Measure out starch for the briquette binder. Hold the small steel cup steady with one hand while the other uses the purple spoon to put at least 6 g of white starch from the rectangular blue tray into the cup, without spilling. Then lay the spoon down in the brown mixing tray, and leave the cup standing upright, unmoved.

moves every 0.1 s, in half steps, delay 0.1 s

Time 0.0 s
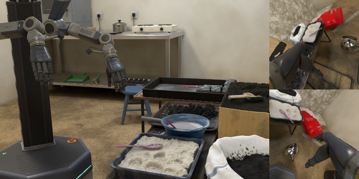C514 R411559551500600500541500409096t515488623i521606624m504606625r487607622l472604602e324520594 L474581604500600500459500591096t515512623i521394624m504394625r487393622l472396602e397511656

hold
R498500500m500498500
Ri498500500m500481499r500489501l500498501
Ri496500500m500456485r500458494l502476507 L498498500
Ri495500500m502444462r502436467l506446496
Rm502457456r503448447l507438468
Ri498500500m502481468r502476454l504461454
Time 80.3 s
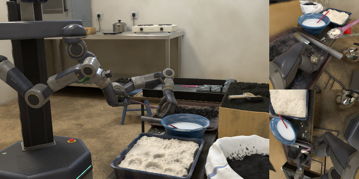C514 R494591583580530551486593467000t515542624i517555625m506545563r490543556l478542551e389585587 L532624623448582474442489581034t515480624i524432625m507429625r490457556l478458551e472596643

R552514567483484506500
R542514554487490505500
R524508532
R507502509498498500500t506528486
hold
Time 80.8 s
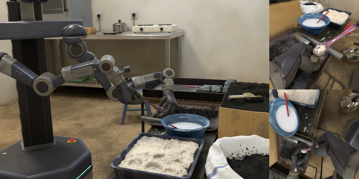C514 R505595597573540555486588455000t515542624i517555625m506545563r490543556l478542551e397572591 L532624623448582474442489581034t515480624i524432625m507429625r490457556l478458551e472596643

hold
hold
hold
hold
hold
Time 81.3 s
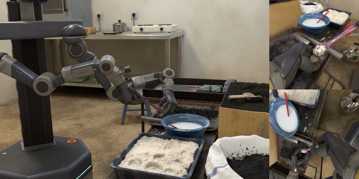C514 R505595597573540556486588455000t516542624i517555625m506545563r490543556l478542551e397572591 L532624623448582474442489581034t515480624i524432625m507429625r490457556l478458551e472596643

hold
hold
hold
hold
hold
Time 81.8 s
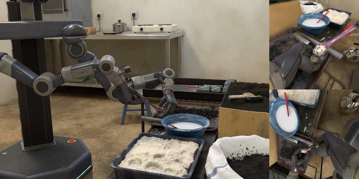C514 R505595597573540556486588455000t516542624i517555625m506545563r490543556l478542551e397572591 L532624623448582474442489581034t515480624i524432625m507429625r490457556l478458551e472596643

hold
hold
hold
hold
hold
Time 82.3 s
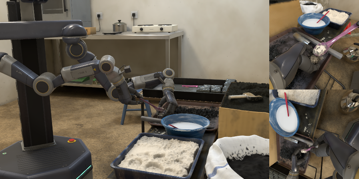C514 R505595597573540556486588455000t516542624i517555625m506545563r490543556l478542551e397572591 L532624623448582474442489581034t515480624i524432625m507429625r490457556l478458551e472596643

hold
hold
hold
hold
hold
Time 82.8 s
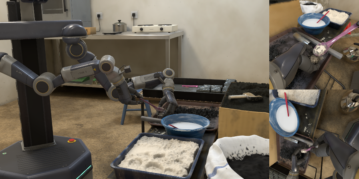C514 R505595597573540556486588455000t516542624i517555625m506545563r490543556l478542551e397572591 L532624623448582474442489581034t515480624i524432625m507429625r490457556l478458551e472596643

hold
hold
hold
hold
hold
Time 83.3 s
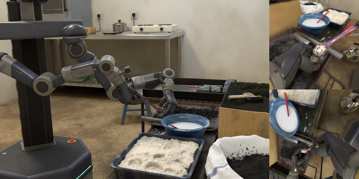C514 R505595597573540556486588455000t516542624i517555625m506545563r490543556l478542551e397572591 L532624623448582474442489581034t515480624i524432625m507429625r490457556l478458551e472596643

hold
hold
hold
hold
hold
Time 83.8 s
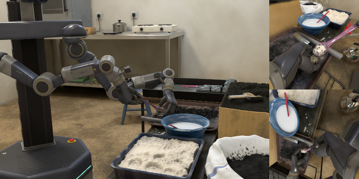C514 R505595597573540556486588455000t516542624i517555625m506545563r490543556l478542551e397572591 L532624623448582474442489581034t515480624i524432625m507429625r490457556l478458551e472596643

hold
hold
hold
hold
hold
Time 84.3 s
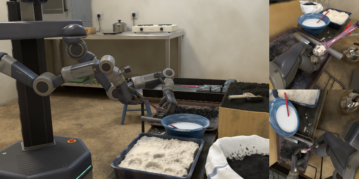C514 R505595597573540556486588455000t516542624i517555625m506545563r490543556l478542551e397572591 L532624623448582474442489581034t515480624i524432625m507429625r490457556l478458551e472596643

hold
hold
hold
hold
hold
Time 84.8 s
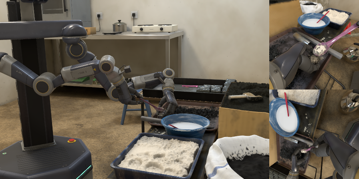C514 R505595597573540556486588455000t516542624i517555625m506545563r490543556l478542551e397572591 L532624623448582474442489581034t515480624i524432625m507429625r490457556l478458551e472596643

hold
hold
hold
hold
hold
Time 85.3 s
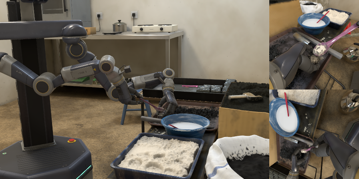C514 R505595597573540556486588455000t516542624i517555625m506545563r490543556l478542551e397572591 L532624623448582474442489581034t515480624i524432625m507429625r490457556l478458551e472596643

hold
hold
hold
R501496506492498501500
R505494510484496502500
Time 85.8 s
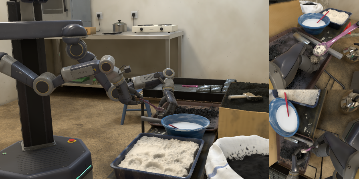C514 R505595597573541555486588454000t516542624i517555625m506545563r490543556l478542551e397572591 L532624623448582474442489581034t515480624i524432625m507429625r490457556l478458551e472596643

R507492511480494502500
R507492509478492500500
R507492509478490500500
R505490511480490498500
R505490511482490498500
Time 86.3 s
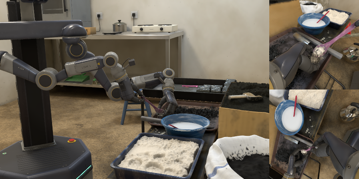C514 R508593600567553551490576436000t516542624i517555625m506545563r490543556l478542551e400566593 L532624623448582474442489581034t515480624i524432625m507429625r490457556l478458551e472596643

R507490509480488498500
R509490507477486496500
R509488507477484494500
R509490507477482494500
R509490507477482494500
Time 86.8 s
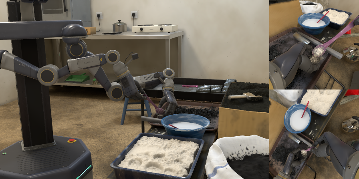C514 R510592601563561549500563422000t516542624i517555625m506545563r490543556l478542551e401562594 L532624623448582474442489581034t515480624i524432625m507429625r490457556l478458551e472596643

R507492505481482492500
R505494506483482492500
R502498504485482492500
R503494506485482490500
R503496506485484490500
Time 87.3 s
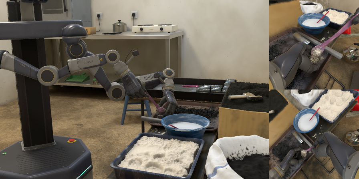C514 R512591603558566548520546414000t516542624i517555625m506545563r490543556l478542551e401564594 L532624623448582474442489581034t515480624i524432625m507429625r490457556l478458551e472596643

R503496506487484489500
R503498506487482491500
R502498504487482491500
R500496504489482489500
R500498504489482487500
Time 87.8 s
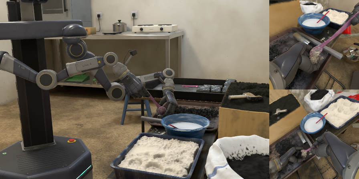C514 R513590604556567550538532413000t516542624i517555625m506545563r490543556l478542551e399569593 L532624623448582474442489581034t515480624i524432625m507429625r490457556l478458551e472596643

R500498504489482487500
R498500502487482487500
R498500502487482487500
R498500504489480487500
R498500504489480487500
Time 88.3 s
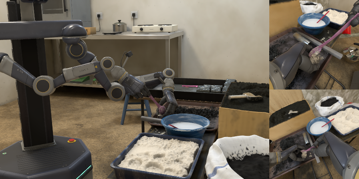C514 R514590605554567551554518418000t516542624i517555625m506545563r490543556l478542551e396574591 L532624623448582474442489581034t515480624i524432625m507429625r490457556l478458551e472596643

R498500504489482487500
R498500504489482489500
R498500504487480487500
R498500502486478485500
R498502502486478485500
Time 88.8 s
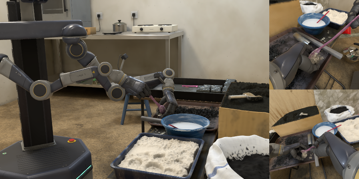C514 R514591606552567553572500430000t516542624i517555625m506545563r490543556l478542551e393579587 L532624623448582474442489581034t515480624i524432625m507429625r490457556l478458551e472596643

R496500504486478485500
R496500504489482489500
R498498502493490493500
R496498500
R490496497506506499500
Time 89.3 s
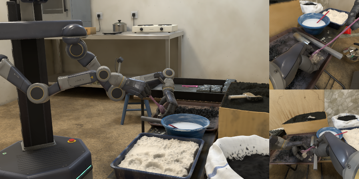C514 R514591607550568554580488441000t516543624i517555625m506545563r490543556l478542551e391581585 L532624623448582474442489581034t515480624i524432625m507429625r490457556l478458551e472596643

R483492494512512499500
R479490492516516498500
R477488490516518498500
R477490490516518498500
R477490492518516498500
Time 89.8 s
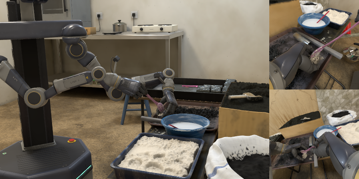C514 R509589605558560554571494430000t516543624i517555625m506545563r490543556l478542551e387586586 L532624623448582474442489581034t515480624i524432625m507429625r490457556l478458551e472596643

R479490492518514500500
R483490494514514498500
R490494497508508499500
hold
hold
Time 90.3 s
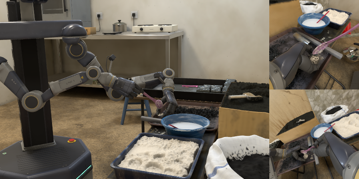C514 R505587603565553555563503422000t516543624i517555625m506545563r490543556l478542551e383591588 L532624623448582474442489581034t515480624i524432625m507429625r490457556l478458551e473596643

hold
hold
hold
hold
hold
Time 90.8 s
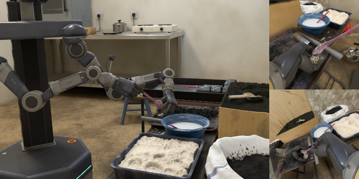C514 R505587603565553555563503422000t516543624i517555625m506545563r490543556l478542551e383591588 L532624623448582474442489581034t515480624i524432625m507429625r490457556l478458551e473596643

hold
hold
hold
hold
hold
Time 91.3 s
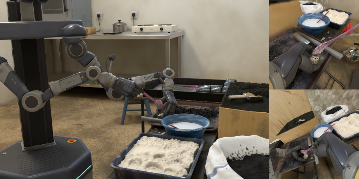C514 R505587603565553555563503422000t516543624i517555625m506545563r490543556l478542551e383591588 L532624623448582474442489581034t515480624i524432625m507429625r490457556l478458551e473596643

hold
hold
hold
hold
hold
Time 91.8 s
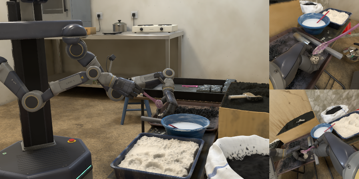C514 R505587603565553555563503422000t516543624i517555625m506545563r490543556l478542551e383591588 L532624623448582474442489581034t515480624i524432625m507429625r490457556l478458551e473596643

hold
hold
hold
hold
hold
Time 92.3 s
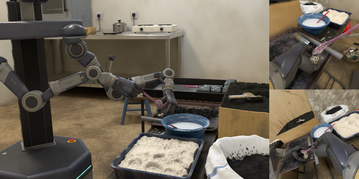C514 R505587603565553555563503422000t516543624i517555625m506545563r490543556l478542551e383591588 L532624623448582474442489581034t515480624i524432625m507429625r490457556l478458551e473596643

hold
hold
hold
hold
hold
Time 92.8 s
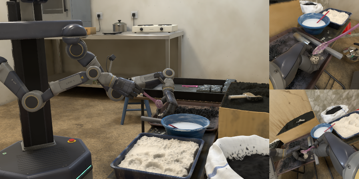C514 R505587603565553555563503422000t516543624i517555625m506545563r490543556l478542551e383591588 L532624623448582474442489581034t515480624i524432625m507429625r490457556l478458551e473596643

hold
hold
hold
hold
hold
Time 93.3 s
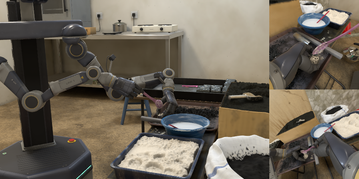C514 R505587603565553555563503422000t516543624i517555625m506545563r490543556l478542551e383591588 L532624623448582474442489581034t515480624i524432625m507429625r490457556l478458551e473596643

hold
hold
hold
hold
hold
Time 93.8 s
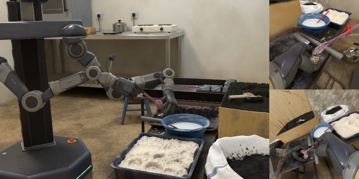C514 R505587603565553555563503422000t516543624i517555625m506545563r490543556l478542551e383591588 L532624623448582474442489581034t515480624i524432625m507429625r490457556l478458551e473596643

hold
hold
hold
hold
hold
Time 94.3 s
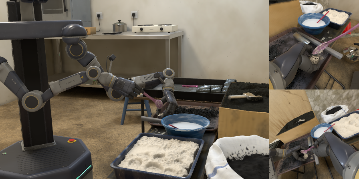C514 R505587603565553555563503422000t516543624i517555625m506545563r490543556l478542551e383591588 L532624623448582474442489581034t515480624i524432625m507429625r490457556l478458551e473596643

hold
hold
hold
hold
hold
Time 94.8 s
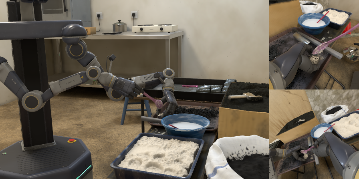C514 R505587603565553555563503422000t516543624i517555625m506545563r490543556l478542551e383591588 L532624623448582474442489581034t515480624i524432625m507429625r490457556l478458551e473596643

hold
hold
hold
hold
hold
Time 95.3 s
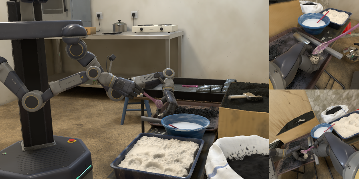C514 R505587603565553555563503422000t516543624i517555625m506545563r490543556l478542551e383591588 L532624623448582474442489581034t515480624i524432625m507429625r490457556l478458551e473596643

hold
hold
hold
hold
hold
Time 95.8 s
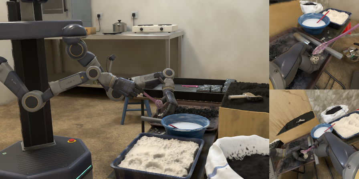C514 R505587603565553555563503422000t516543624i517555625m506545563r490543556l478542551e383591588 L532624623448582474442489581034t515480624i524432625m507429625r490457556l478458551e473596643

hold
hold
hold
hold
hold
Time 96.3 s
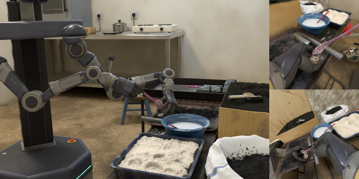C514 R505587603565553555563503422000t516543624i517555625m506545563r490543556l478542551e383591588 L532624623448582474442489581034t515480624i524432625m507429625r490457556l478458551e473596643

hold
hold
hold
hold
hold
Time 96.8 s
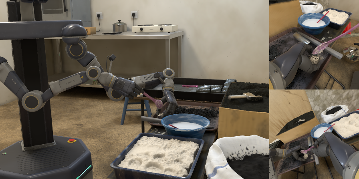C514 R505587603565553555563503422000t516543624i517555625m506545563r490543556l478542551e383591588 L532624623448582474442489581034t515480624i524432625m507429625r490457556l478458551e473596643

hold
hold
hold
hold
hold
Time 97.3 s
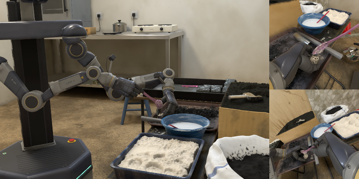C514 R505587603565553555563503422000t516543624i517555625m506545563r490543556l478542551e383591588 L532624623448582474442489581034t515480624i524432625m507429625r490457556l478458551e473596643

hold
hold
hold
hold
hold
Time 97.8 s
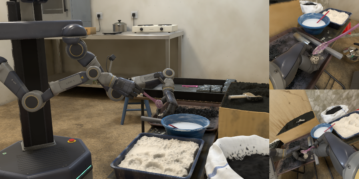C514 R505587603565553555563503422000t516543624i517555625m506545563r490543556l478542551e383591588 L532624623448582474442489581034t515480624i524432625m507429625r490457556l478458551e473596643

hold
hold
hold
hold
hold
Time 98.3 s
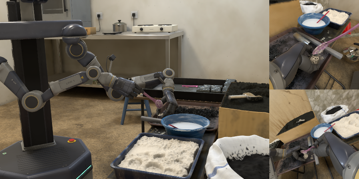C514 R505587603565553555563503422000t516543624i517555625m506545563r490543556l478542551e383591588 L532624623448582474442489581034t515480624i524432625m507429625r490457556l478458551e473596643

hold
hold
hold
hold
hold
